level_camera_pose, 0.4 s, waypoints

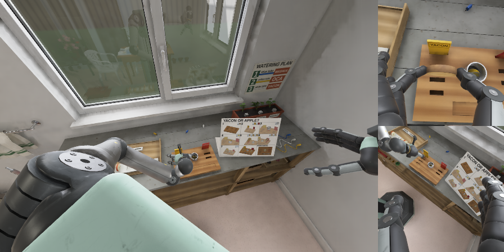R 397 341 216, -51 66 55, 59 -19 78, 126, tips 0 -75 145, 23 74 147, 0 74 147, -23 74 147. L -56 743 438, -15 73 67, 97 0 23, 47, tips 0 34 145, 23 -86 140, 0 -30 146, -23 -87 140. Base. Head 31 46. Camera 1636, 0 72 69, 100 0 0
R599585304449566555559481578126t500500500i500500500m500500500r500500500 L486686359485573567597500523047t500500500i500500500m500500500r500500500 B500500500 E500500

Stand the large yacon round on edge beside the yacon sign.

L484692365485573567597500523032t500496499i500499500m500506499
